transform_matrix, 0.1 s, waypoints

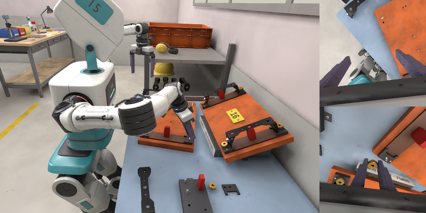R 517 -100 963, 40 11 -91, -29 96 -1, 27. L 270 330 1110, 0 0 -100, 87 -50 0, 128. Base. Camera 328 -824 1497, 5 88 -47, 100 -3 4
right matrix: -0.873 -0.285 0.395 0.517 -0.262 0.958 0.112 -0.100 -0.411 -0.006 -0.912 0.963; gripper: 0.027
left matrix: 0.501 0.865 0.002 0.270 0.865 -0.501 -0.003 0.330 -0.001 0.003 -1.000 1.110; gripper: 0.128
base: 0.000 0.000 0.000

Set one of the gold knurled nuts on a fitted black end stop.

right matrix: -0.875 -0.279 0.395 0.524 -0.255 0.960 0.113 -0.053 -0.411 -0.002 -0.912 0.958; gripper: 0.000
left matrix: 0.501 0.865 0.003 0.271 0.865 -0.501 -0.004 0.330 -0.002 0.004 -1.000 1.110
